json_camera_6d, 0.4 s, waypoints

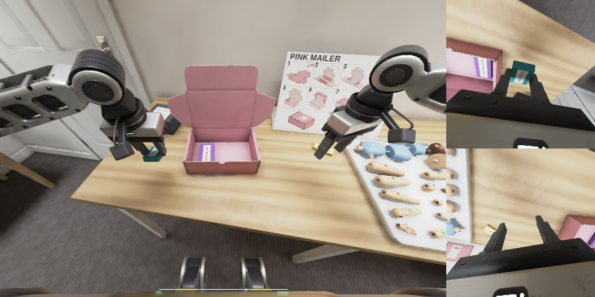R 291 6 405, 0 66 75, -94 26 -23, 62. L -186 7 399, -1 54 84, -100 0 -1, 38. Base. Head 0 49. Camera 1246, 0 -66 -75
{"right": {"position": [0.291, 0.006, 0.405], "rotation": [0.344, 0.703, -0.622, -0.939, 0.256, -0.229], "gripper": 0.062}, "left": {"position": [-0.186, 0.007, 0.399], "rotation": [0.006, 0.842, -0.539, -1.000, 0.000, -0.011], "gripper": 0.038}, "base": [0.000, 0.000, 0.000], "head": [0.001, 0.849]}

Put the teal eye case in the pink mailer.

{"right": {"position": [0.341, -0.030, 0.456], "rotation": [0.738, 0.508, -0.445, -0.675, 0.553, -0.489], "gripper": 0.062}, "left": {"position": [-0.092, -0.021, 0.439], "rotation": [0.014, 0.939, -0.344, -1.000, 0.009, -0.015], "gripper": 0.026}, "base": [0.000, 0.000, 0.000], "head": [0.001, 0.849]}
